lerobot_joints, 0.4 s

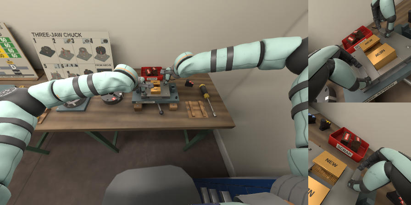R joints 106 58 -103 104 73 -53 111, 583 -113 98, 2 26 -97, 100 -7 0, 13, tips 13 22 104, 12 57 105, 5 38 53. L joints 80 41 -64 111 72 -91 114, 515 -4 100, -1 -26 -97, -100 7 -1, 13, tips 13 -21 104, 12 -56 105, 6 -38 53. Torso joints 216. Base. Camera 158 -8 489, 59 -7 -81, -9 -100 1
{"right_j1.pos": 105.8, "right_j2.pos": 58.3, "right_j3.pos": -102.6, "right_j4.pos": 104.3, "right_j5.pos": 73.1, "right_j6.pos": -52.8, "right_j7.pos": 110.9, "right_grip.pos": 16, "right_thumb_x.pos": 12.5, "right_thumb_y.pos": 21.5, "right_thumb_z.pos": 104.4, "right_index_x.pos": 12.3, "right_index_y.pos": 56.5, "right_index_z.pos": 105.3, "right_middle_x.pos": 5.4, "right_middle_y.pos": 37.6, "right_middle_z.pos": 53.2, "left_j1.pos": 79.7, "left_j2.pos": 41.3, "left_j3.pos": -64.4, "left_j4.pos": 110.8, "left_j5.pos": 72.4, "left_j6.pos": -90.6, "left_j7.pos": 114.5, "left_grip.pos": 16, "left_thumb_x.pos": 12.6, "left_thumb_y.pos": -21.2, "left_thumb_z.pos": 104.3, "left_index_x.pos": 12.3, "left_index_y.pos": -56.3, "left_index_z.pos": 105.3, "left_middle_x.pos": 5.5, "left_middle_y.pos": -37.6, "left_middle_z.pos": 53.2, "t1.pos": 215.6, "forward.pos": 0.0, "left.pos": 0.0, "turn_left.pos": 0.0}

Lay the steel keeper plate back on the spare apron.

{"right_j1.pos": 104.9, "right_j2.pos": 58.0, "right_j3.pos": -102.5, "right_j4.pos": 104.2, "right_j5.pos": 71.8, "right_j6.pos": -52.6, "right_j7.pos": 111.6, "right_grip.pos": 0, "right_thumb_x.pos": 14.0, "right_thumb_y.pos": 38.3, "right_thumb_z.pos": 99.4, "right_index_x.pos": 15.0, "right_index_y.pos": 40.9, "right_index_z.pos": 100.4, "right_middle_x.pos": 5.4, "right_middle_y.pos": 37.7, "right_middle_z.pos": 53.2, "left_j1.pos": 78.8, "left_j2.pos": 41.0, "left_j3.pos": -64.7, "left_j4.pos": 110.9, "left_j5.pos": 71.2, "left_j6.pos": -90.2, "left_j7.pos": 114.5, "left_grip.pos": 0, "left_thumb_x.pos": 14.5, "left_thumb_y.pos": -36.8, "left_thumb_z.pos": 100.2, "left_index_x.pos": 14.8, "left_index_y.pos": -40.4, "left_index_z.pos": 100.5, "left_middle_x.pos": 5.5, "left_middle_y.pos": -37.7, "left_middle_z.pos": 53.2, "t1.pos": 215.7, "forward.pos": -0.1, "left.pos": 0.1, "turn_left.pos": 0.0}
